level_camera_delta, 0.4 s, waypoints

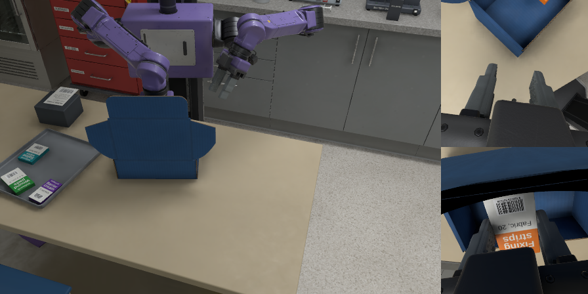R -181 731 951, 0 100 1, -100 0 -5, 54. L -4 660 1052, -46 83 -31, -56 0 83, 44. Base. Camera 1716, 0 64 76, 100 0 0

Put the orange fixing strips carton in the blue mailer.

R540592501499505500498 L500500500500500500500 B500500500
